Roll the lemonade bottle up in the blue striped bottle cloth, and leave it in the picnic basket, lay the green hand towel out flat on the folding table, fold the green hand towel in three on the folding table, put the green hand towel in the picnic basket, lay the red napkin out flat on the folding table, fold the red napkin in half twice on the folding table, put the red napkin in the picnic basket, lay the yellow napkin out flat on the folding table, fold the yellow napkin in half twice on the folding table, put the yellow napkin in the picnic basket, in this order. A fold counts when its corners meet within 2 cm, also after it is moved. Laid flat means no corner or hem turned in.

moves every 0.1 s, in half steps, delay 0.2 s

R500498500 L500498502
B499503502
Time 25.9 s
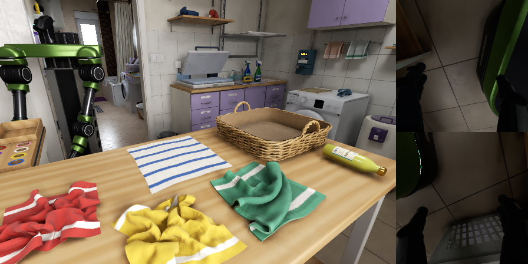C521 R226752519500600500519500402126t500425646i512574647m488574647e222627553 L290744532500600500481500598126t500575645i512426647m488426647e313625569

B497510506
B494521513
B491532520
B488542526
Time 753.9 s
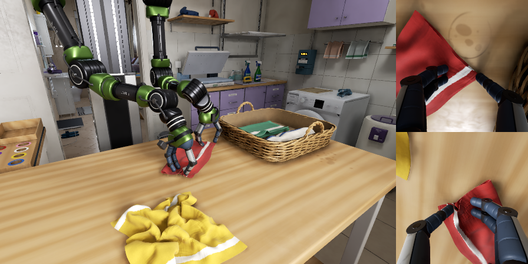C521 R489597401499600501421499561030t500477644i512524646m488524646e400524450 L515597460499600499590501544051t500535645i512467646m488467647e455535526

R498502500t500484500i500517500m500516500
R498504500t500491500i500515500m500514500
R500504500i500511500m500511500
Ri500508500m500509500
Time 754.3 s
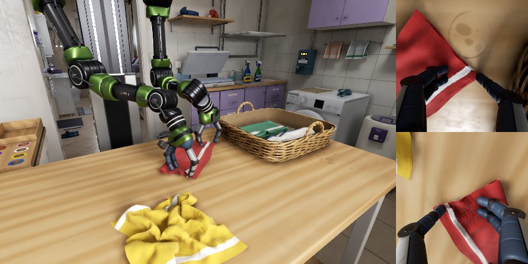C521 R490597401501600500421501561061t500459645i512537646m488537646e400525450 L515597459499600499590501544051t500535645i512467646m488467647e455535526

R500502498
R500502498i500503501m500504500
R500502498t500504500i500498501m500498501
Rt500510499i500491500m500491500
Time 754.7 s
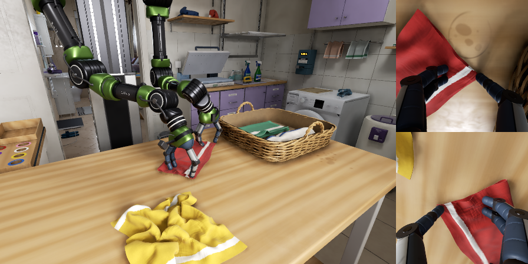C521 R490597401500600500421501561070t500458645i512545646m488545646e400524450 L515597459499600499590501544051t500535645i512467646m488467647e455535526

Rt500516497i500485499m500485499
Rt500516497i500484499m500484499
Rt500510498i500488499
Rt500504500i500493500m500493500
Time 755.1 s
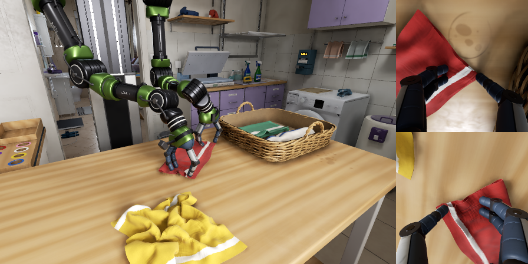C521 R490597401500600500421500561050t500469644i512537646m488537646e401524450 L515597460499600499590501544051t500535645i512467646m488467647e455535526

Rt500501501
Rt500499502i500498501
R498502500
Rm500499501
Rt500499501
hold
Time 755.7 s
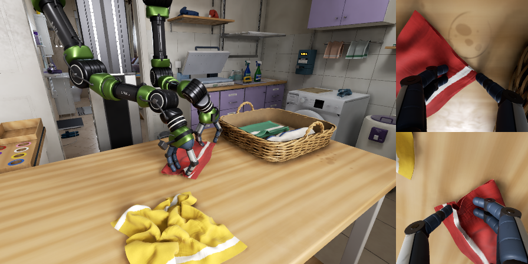C521 R491597401501600500421501561036t500475644i512528646m488528646e401524450 L515597460499600499590501544051t500535645i512467646m488467647e455535526

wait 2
R500502500500500500500
R502502498
R504502497
R504502497
R504502497
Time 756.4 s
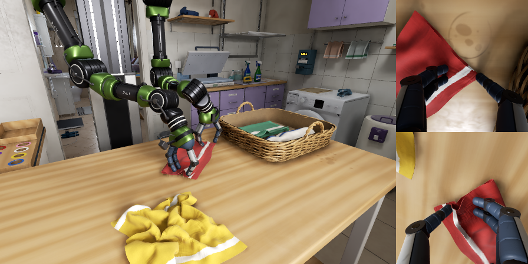C521 R491597400500600500421500561037t500474645i512528646m488528646e401524450 L515597459499600499590501544051t500535645i512467646m488467647e455535526

R504502497
R504502497t500499500
R504502497
R503502495
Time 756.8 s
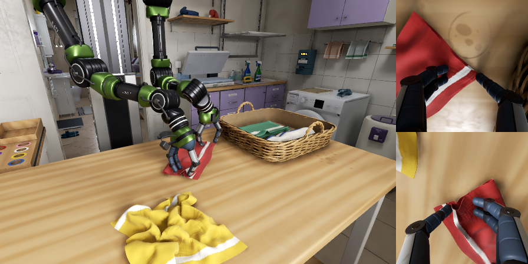C521 R492597400500600500421500561037t500474645i512528646m488528646e402523449 L515597459499600499590501544051t500535645i512467646m488467647e455535526

R503502495
R503502495
R504502497
hold
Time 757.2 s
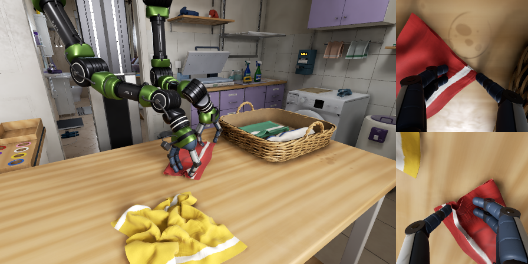C521 R493597399500600500421500561037t500474645i512528646m488528646e403522448 L515597459499600499590501544051t500535645i512467646m488467647e455535526

hold
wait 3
R500502498t500498501i500502501m500501501
R502502498t500491501i500508501m500507501
R503502495t500484501i500514501m500513501
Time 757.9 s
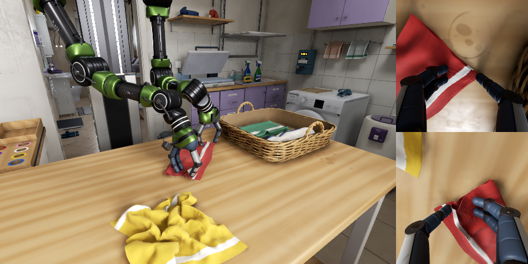C521 R493597399500600500421500561037t500473645i512528646m488528646e404522448 L515597459499600499590501544051t500535645i512467646m488467647e455535526

R503504495t500483500i500515500m500515500
R503504495t500487500i500514500m500514500
R502504498t500494499i500512499m500512499
R502502498i500509499m500509499
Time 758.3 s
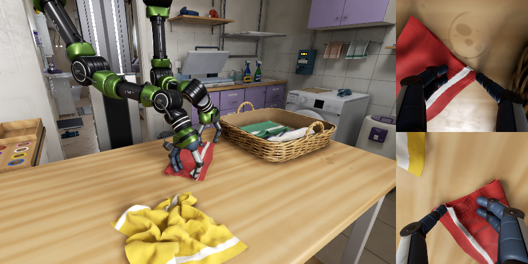C521 R494597398500600500421500561059t500460646i512537647m488537647e405521447 L515597459499600499590501544051t500535645i512467646m488467647e455535526

R502502498i500507500m500507500
R503502495m500504500
R503502495i500502501
R503502495t500502500m500501500
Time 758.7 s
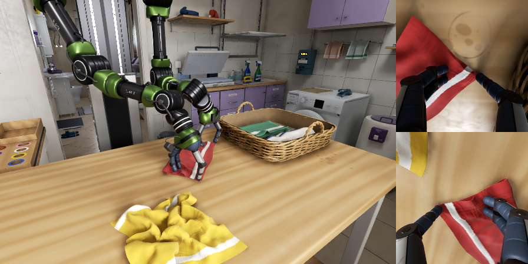C521 R495597398500600500421500561076t500454645i512548646m488548646e406520447 L515597459499600499590501544051t500535645i512467646m488467647e455536526

R503502495t500507500i500493501m500494501
Rt500514499i500487500m500488500
Rt500519497i500481499m500483499
Rt500513498m500486499
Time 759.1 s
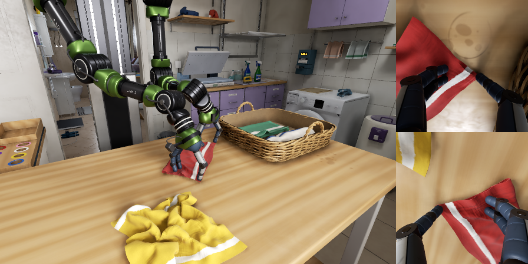C521 R496597397500600500421500561076t500456645i512551646m488549646e408519446 L515597460499600499590501544051t500535645i512467646m488467647e455535526

Rt500508499i500489499m500490499
Ri500493500m500493500
Rt500501501
Ri500497501m500497501
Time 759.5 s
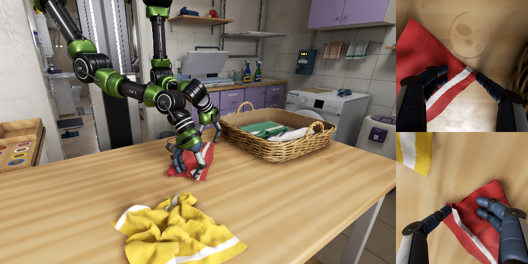C521 R496597397500600500421500561043t500473643i512534645m488534645e408519446 L515597459499600499590501544051t500535645i512467646m488467647e455535526

Rt500499501
Rt500499501
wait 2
R498498500t500499500 L498496500
R498494500t500498500 L498492500
R498490500t500496501i500500501 L498488500
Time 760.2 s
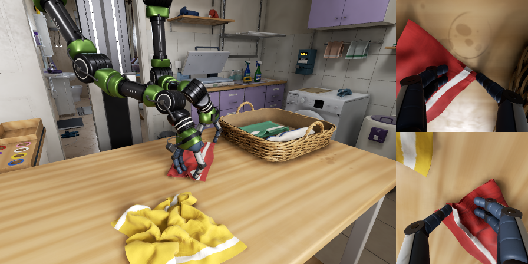C521 R496597397500600500421500561040t500473645i512530646m488530646e408519446 L515597460499600499590501544051t500535645i512467646m488467647e455535526

R498484500 L498484502
R496480501 L498480502
R496476501 L498476502
R498472500 L498472500
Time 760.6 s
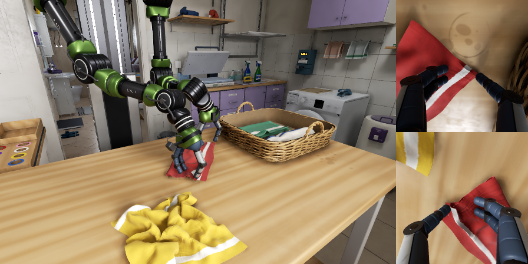C521 R497596397500600500421500561043t500470646i512530647m488530646e407519446 L515595459499600499590501544051t500535645i512467646m488467647e455536526

R498468500 L496468501
R498464500 L496466501
R498464500 L498464500
R498472500 L498472500
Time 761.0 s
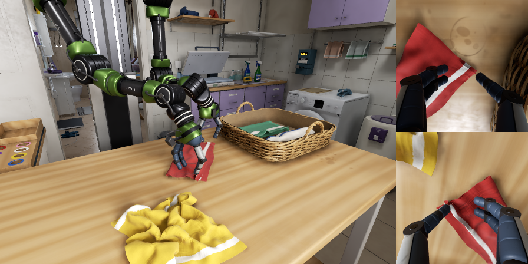C521 R496592397500600500421501561043t500469646i512530647m488530646e406520446 L515591460499600499590501544051t500535645i512467646m488467647e455535527

hold
R496492503
hold
hold
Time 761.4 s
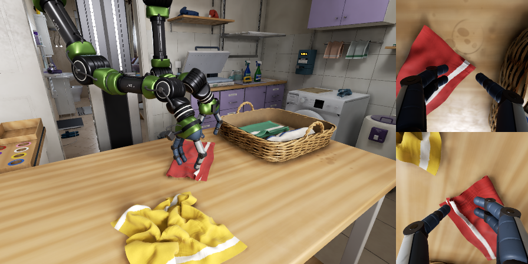C521 R497588397500600500421501561043t500469646i512530647m488530646e406520447 L515587459499600499590501544051t500535645i512467646m488467647e455535527

hold
R490498500503508495500t500505500i500495500m500496501 L494494479495512497500t500496500i500504500m500504500
R482498499507516491500t500513500i500487500m500489501 L493490457489526496500t500488500i500512500m500512500
R473500498510522486500m500488500 L490486437485536494500t500488500m500512500
R471498499510524484500t500503499i500498499m500498499 L489486431483540493500t500488500i500512500m500512500
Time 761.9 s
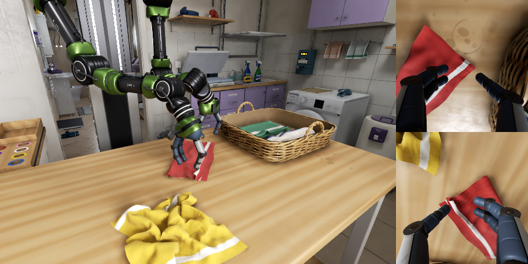C521 R496587397501600500421501562042t500470646i512529647m488529647e405521447 L515587459499600499590501543050t500534645i512467646m488467647e455535526

R472500501510526484500t500509497i500492498m500492498 L488486429483540493500t500497499i500502499m500502499
R474498500510526484500t500503500i500496500m500496500 L488486427483542493500t500488496i500509497m500509497
R476500500512526486500t500508497i500493498m500493498 L488488429481542493500t500495500i500505500m500505500
R478498500512524486500t500517493i500487495m500487495 L488490429481542493500t500498501i500503501m500503501
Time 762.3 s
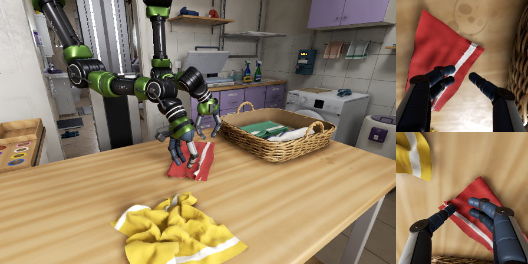C521 R493587396509600504430503571022t500481645i512520646m488520646e400524448 L514585448502600491597500524024t500521645i512480646m488480646e456536526

R482500499510524486500t500502500i500498500m500498500 L486494429481540493500t500501502i500501502m500502502
R484500501510524484500t500506498i500494499m500494499 L486496427483540495500t500492497i500506498m500506498
R486500498508524487500t500490505i500506503m500505503 L486498425485538496500t500499500i500501500m500501500
R488500498506522487500m500504502 L485498421488534500500t500501501
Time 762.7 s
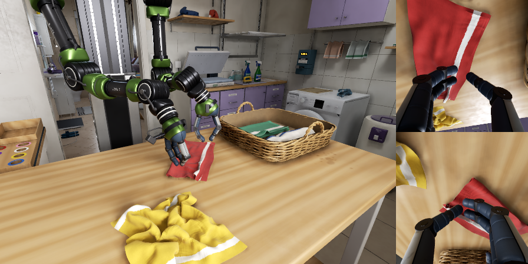C521 R490587396517598509441503580000t500494641i512509643m488510643e395527450 L512584437502598481600498501016t500517645i512484646m488484647e456536525

R492500499502520489500 L484500417488532502500m500498501
R492504499502518489500 L486500413488532502500
R494504499503518491500 L484500414488532502500
R492506501503518491500 L483500412490532502500
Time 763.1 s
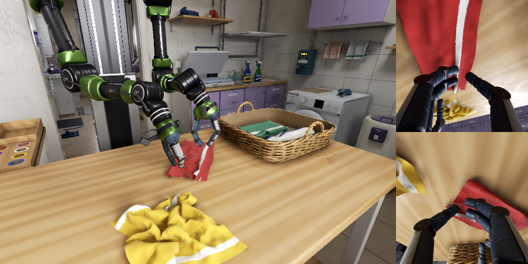C521 R488588396526596510451504587011t500485645i512514646m488514646e391528451 L510584424498596474598497482013t500515645i512485646m488485646e458535521

R492506501503520491500 L482502414490530504500
R492506501503518491500 L482504416490530504500
R494508499502518489500 L483504422490530504500
R494508501502518489500 L484504428490530502500
